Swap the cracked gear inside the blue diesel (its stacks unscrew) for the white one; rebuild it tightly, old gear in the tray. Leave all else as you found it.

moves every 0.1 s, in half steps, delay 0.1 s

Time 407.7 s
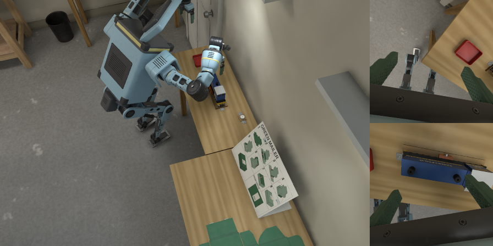C559 R527866565500600499563500422110e499831496 L482848664500600499564500423110e420815704

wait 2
B500497498
B499494495
B498492492
B498490490
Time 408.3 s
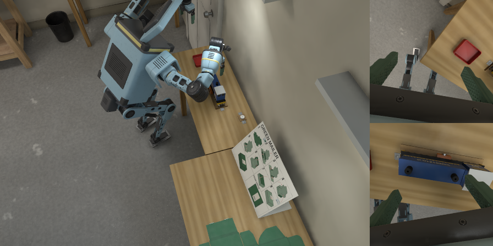C559 R527866562500600499562500422110e499831494 L484848662500600499563500422110e422815703

B498487488
B497484485
B497482483
B496480481
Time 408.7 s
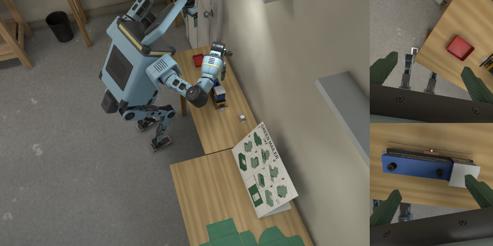C559 R529866552500600499559500419110e498831486 L489848653499600499560500420110e428815697

B496477479
B496475476
B495473475
B494471473
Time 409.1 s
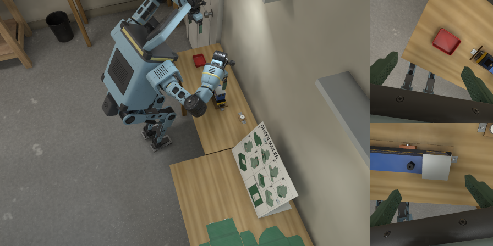C559 R531866534500600499553500415110e496831471 L498848637499600499554500416110e439815686

B494470471
B494468469
B494466468
B493465467
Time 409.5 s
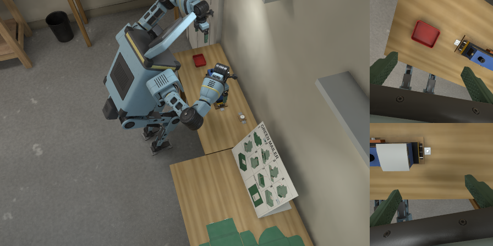C559 R531866510500600499546500411110e491831451 L508848616499600499547500412110e453815670

B493464466
B493463465
B492461464
B492461463
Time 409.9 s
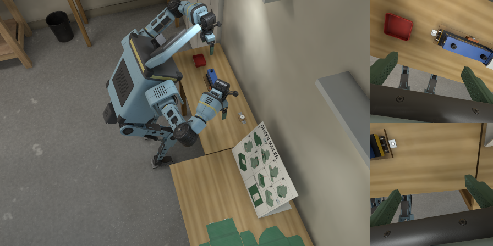C559 R529866482500600499536500407110e483831427 L517848590499600499537500407110e468815649

B492460463
B492460462
B492460462
B492460462
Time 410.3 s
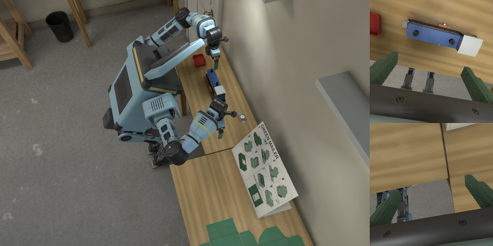C559 R524866451499600500526500403110e472831403 L523848560499600500527500404110e482815625

B492460462
B492460462
B492460463
B493461464
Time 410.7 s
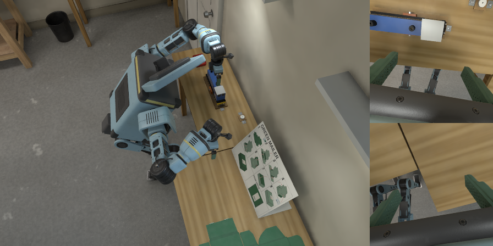C559 R515866421499600500514500401110e458831379 L527848529499600500515500401110e493815599

B493462464
B493463464
B493464466
B493465467
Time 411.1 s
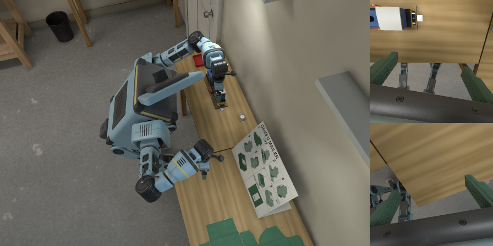C559 R503866394499600500504500400110e442831358 L527848500499600500505500400110e500815573

B493467469
B494468470
B495470472
B495472473
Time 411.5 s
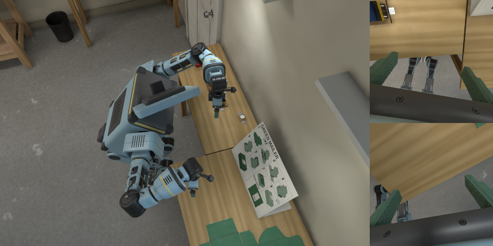C559 R491866372499600500495500400110e426831341 L524848476499600500495500400110e505815550

B495474475
B495476477
B496478480
B497480482
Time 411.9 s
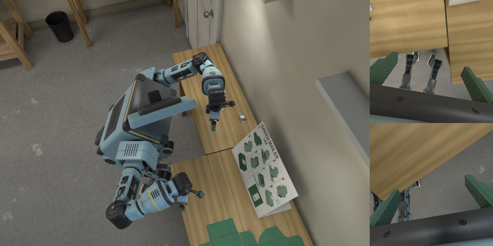C559 R480866356499600500487500401110e413831329 L521848456499600500488500401110e507815531

B497483484
B497485486
B498488488
B498490490
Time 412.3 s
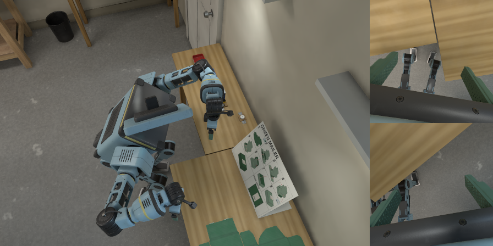C559 R472866345499600500483500402110e403831322 L518848444499600500484500401110e507815518

B499493493
B499495496
hold
hold
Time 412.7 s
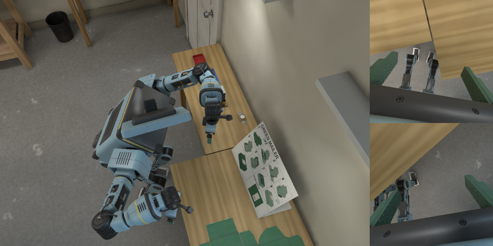C559 R469866342499600500481500402110e399831319 L516848439499600500482500402110e507815513

hold
hold
hold
L506506534500524500472
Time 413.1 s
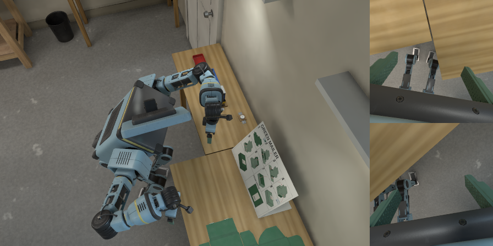C559 R469866342499600500481500402110e399831319 L516848440499600500482500402110e507815513

L513514573500550500500
L519518603500560500500
L519520613500560500500e509536604
L520522617502560500500e499536608
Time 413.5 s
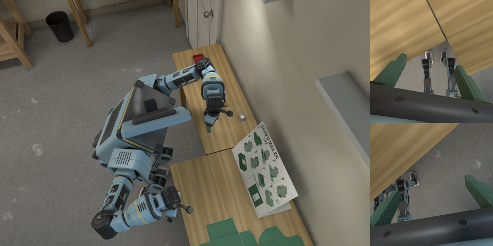C559 R469866342499600500481500402110e399831319 L519851456499600500450499414082e510820525

L520522617502560500500e493540605
L522522619502560500500e479532606
L522522617502560500500e469526602
L520522617502558500500e464534599
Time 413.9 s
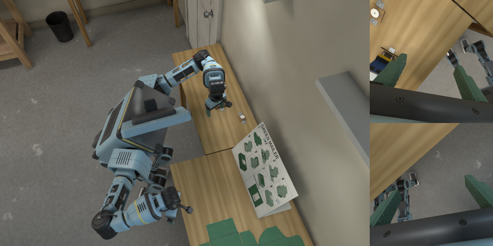C559 R469866342499600500481500402110e399831318 L524856481500600500417500444082e508827548

L520520617500552500500e462540591
L520522619502532500500e452530587
L520522617502512500500e445522580
L520520617e443526574
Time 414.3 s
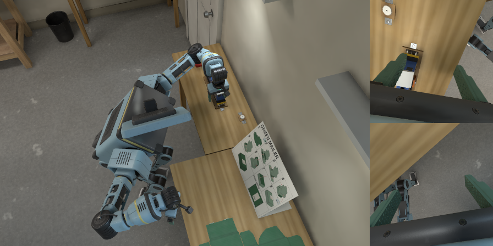C559 R469866342499600500481500402110e399831319 L528861506500600500404500471082e500835569

L520522615e446530564
L519528609
L516538593
L510558559
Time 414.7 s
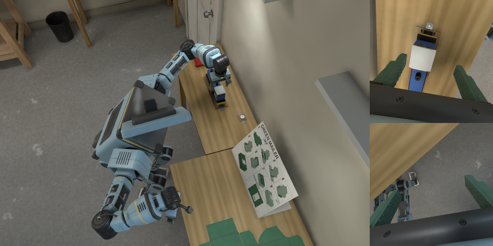C559 R469866342499600500481500402110e399831319 L532867530500600500404500471082e488841583

L506578528
L503596510
L502604502
L500584500
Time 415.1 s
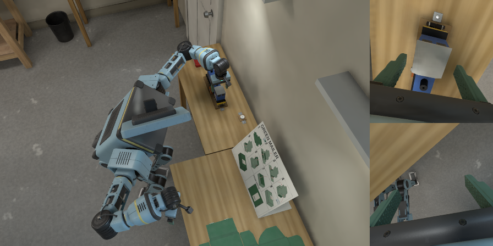C559 R469866342499600500481500402110e399831319 L533884536500600500404500471082e482849589

L500554500
L500524500
Re500500500 Le498494500
hold
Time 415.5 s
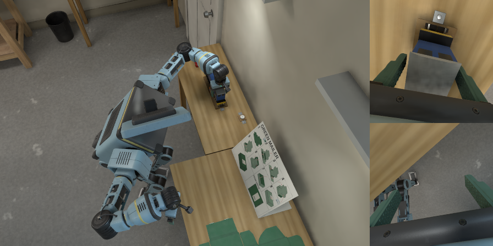C559 R469866342499600500481500402110e399831319 L533895536500600500404500471082e481853590

hold
L502500500500502500469
L504500502
L504500502
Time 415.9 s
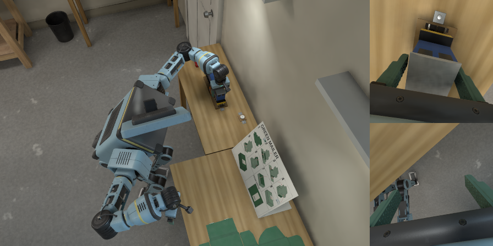C559 R469866342499600500481500402110e399831319 L534894536500600500404500472070e480852590

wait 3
L500500500500500500493
L500496500500500500504
L500476500
L498456498
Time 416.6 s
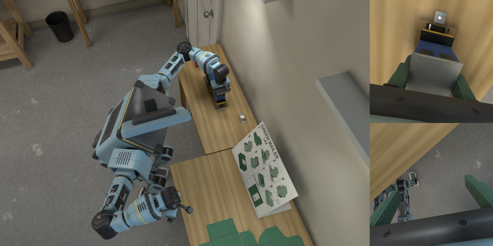C559 R469866342499600500481500402110e399831319 L534894536500600500404500472057e481852590

L487454489
L474470476
L455500457
L438528444
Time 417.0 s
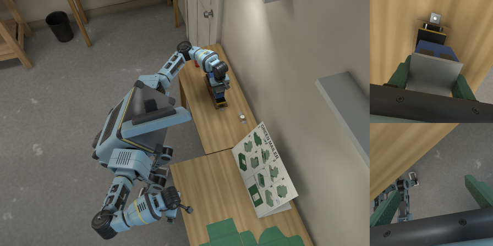C559 R469866342499600500481500402110e399831319 L531886534500600500404500472057e481850590

L430546436
L432556436
L449566453e510512495
L470572474e504510500
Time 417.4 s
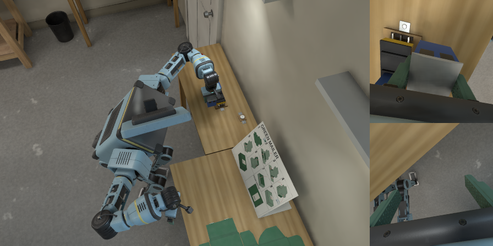C559 R469866342499600500481500402110e399831319 L517894521501600501404501472057e483852589

L487560489
L498540496
L500520500
hold
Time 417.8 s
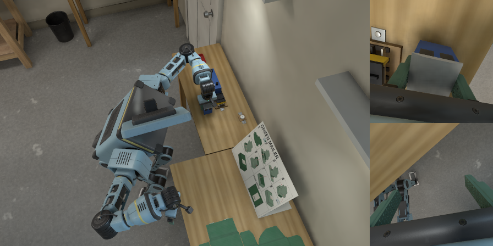C559 R469866342499600500481500402110e399831319 L513907518500600500404500472057e484854588

hold
L500504502500500500511
hold
hold
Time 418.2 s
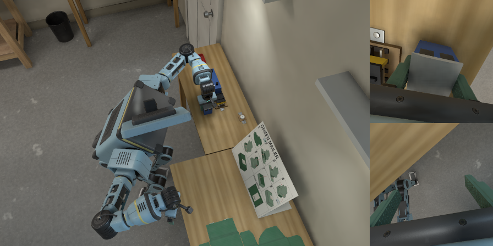C559 R469866342499600500481500402110e399831319 L513908518500600500404500472067e484854589

L500500500
L500494500
L500466500
L500434500500502500500
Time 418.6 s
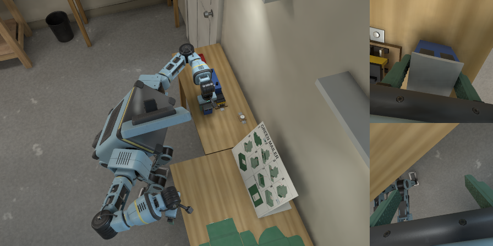C559 R469866342499600500481500402110e399831319 L513907518500600500404500472068e483854589

L500408500500514500500
L502400504500530500500
L509412519500546500500
L521430541500560500500
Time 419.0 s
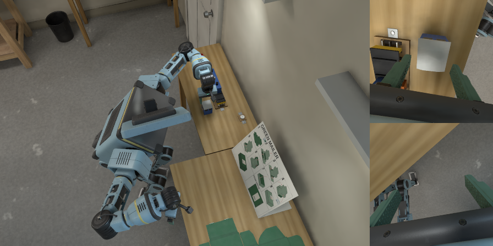C559 R469866342499600500481500402110e399831319 L514888519500600500401500487068e484849588

L535446568502566502500e475494516
L546458587502566502500e469496518
L548464595502566500500
L548468593502568500500
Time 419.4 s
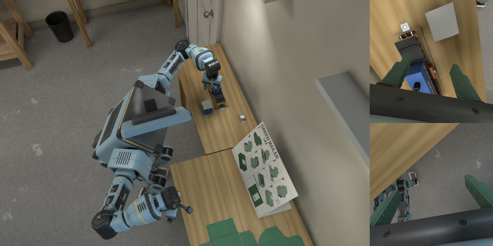C559 R469866342499600500481500402110e399831319 L522876534499600500406500534068e479848591

L541482577502568500500
L532506558502566500500
L518538533502564500500
L507562516500558500500
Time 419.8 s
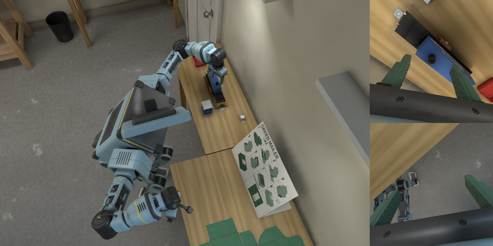C559 R469866342499600500481500402110e399831319 L530875549499600500433500574068e475849593

L502560504500536498500
L500544500
L500522498
L500508500500500500500
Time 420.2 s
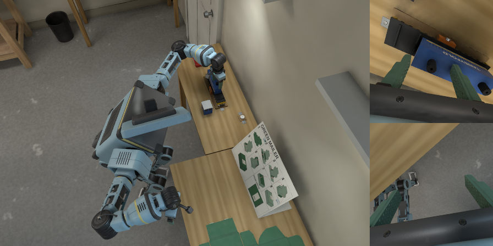C559 R469866342499600500481500402110e399831319 L530886550500600500451500587068e472853595

hold
hold
L500500500500500500460
L500500500500500500460
L500500500500500500460
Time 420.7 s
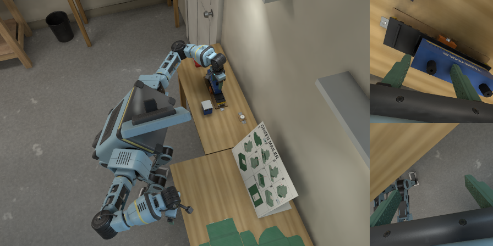C559 R469866342499600500481500402110e399831319 L530886550500600500451500587066e472853595

L500500500500500500460
L500500500500500500463
hold
hold
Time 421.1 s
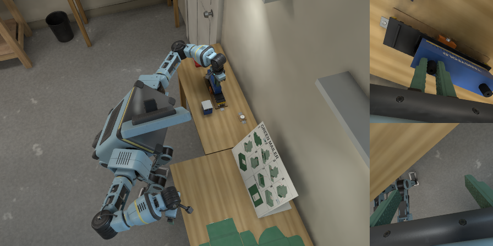C559 R469866342499600500481500402110e399831319 L530886550500600500451500587015e472853595

hold
L502500500500492500500
L502500500500452500500
L500498500500408500500
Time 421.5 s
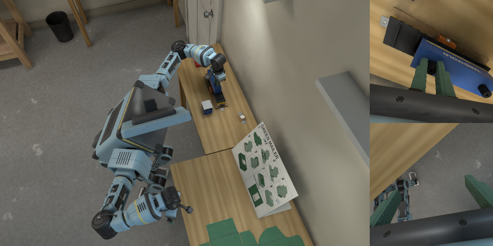C559 R469866342499600500481500402110e399831319 L530886550500600500446500584015e472853595

L502498500500388500500e498496498
L502498500500386498500
L502498500500384498500
L502498500498384498500
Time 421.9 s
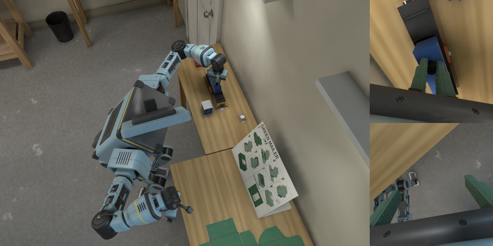C559 R469866342499600500481500402110e399830319 L530886550500600500402500519015e472853595

L502498500498418498500
L502498500500464498500
L502498500500492498500
hold
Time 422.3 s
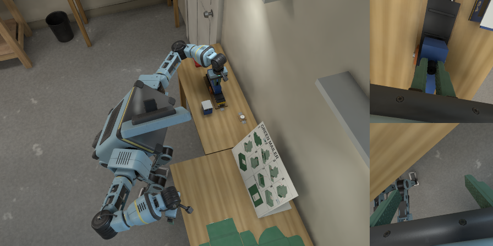C559 R469866342499600500481500402110e399831319 L530886550499600500404500472015e472853595

L502498500500500498510
hold
L500500500
hold
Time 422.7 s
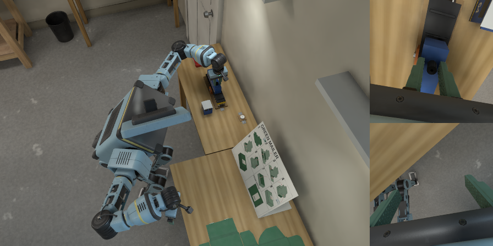C559 R469866342499600500481500402110e399831319 L530886550500600500404500471025e473853595

hold
L500500500500500500492
hold
hold
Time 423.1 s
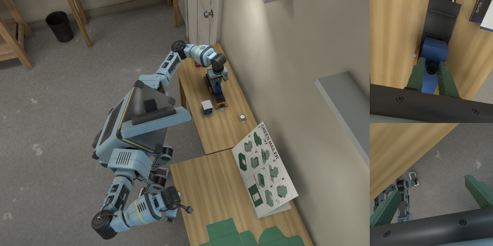C559 R469866342499600500481500402110e399831319 L530886550500600500404500471017e472853595

hold
L498500500
L494498500
L493498511
L494498524
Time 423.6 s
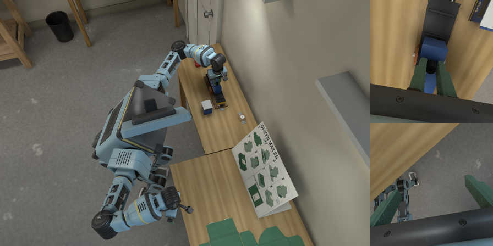C559 R469866342499600500481500402110e399831319 L530886550501600500404501471017e472853595

L501500516
L511500489
Re498500500 L514500467e525488488
L513500461500500500500
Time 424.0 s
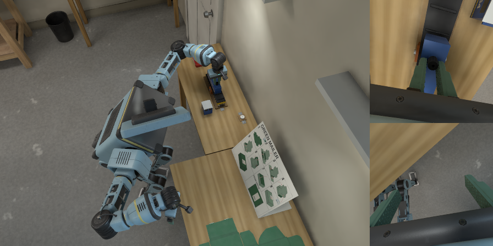C559 R469866342499600500481500402110e399831319 L530886550500600500404500472018e471854595

L503500482
L489500511
L484500533
L489500541
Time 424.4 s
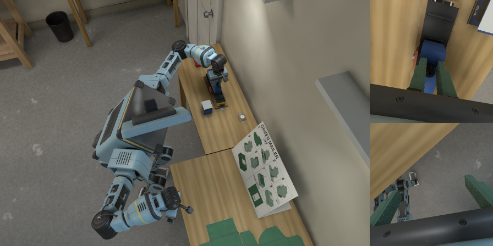C559 R469866342499600500481500402110e399830319 L530886549500600500404500472018e473852595

L499500520
L513500487
L516500465
L513500459
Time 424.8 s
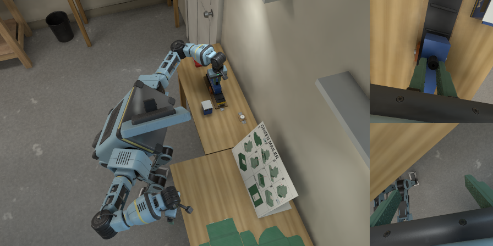C559 R469866342499600500481500402110e399830319 L530886551500600500404500472018e471853596

L503500480
L489500511
L484500535
L489500541
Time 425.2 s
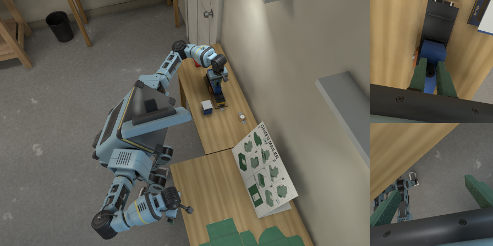C559 R469866342499600500481500402110e399830319 L530886549500600500404500472018e473853595

L499500520
L513500487
L516500465
L513500457
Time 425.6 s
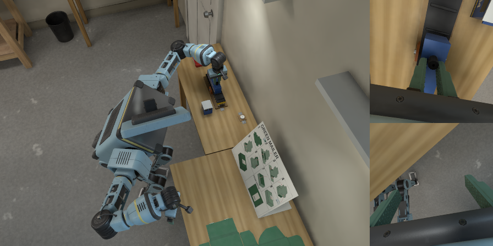C559 R469866342499600500481500402110e399830319 L530886551499600500404500472018e471853596

L503500480
L489500511
L484500535
L489500543
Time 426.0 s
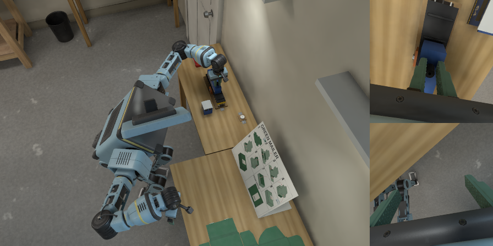C559 R469866342499600500481500402110e399830319 L530886549500600500404500472018e473853595

L499500520
L513500487
L516500465e527490486
L513500459e525488486
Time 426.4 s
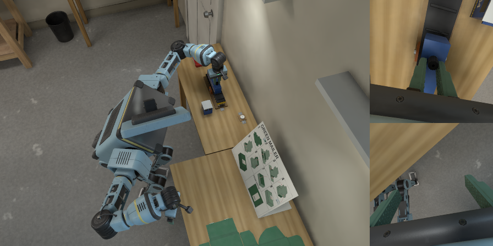C559 R469866342499600500481500402110e399830319 L530886551499600500404499472018e471853596

L503500480
L491502511
L484500535
L489500541
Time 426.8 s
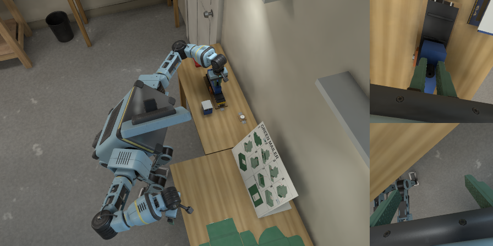C559 R469866342499600500481500402110e399830318 L530886549500600500404500472017e473852595

L499500520
L513500487
L516500465
L513500457
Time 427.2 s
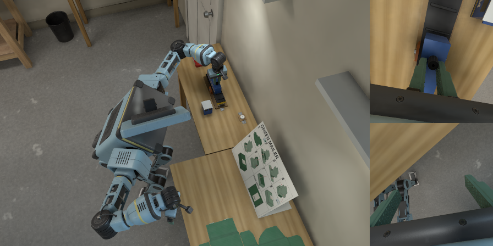C559 R469866342499600500481500402110e399830319 L530886551499600500404500472018e471853596

L503500480
L491500511
L486500533
L490500537
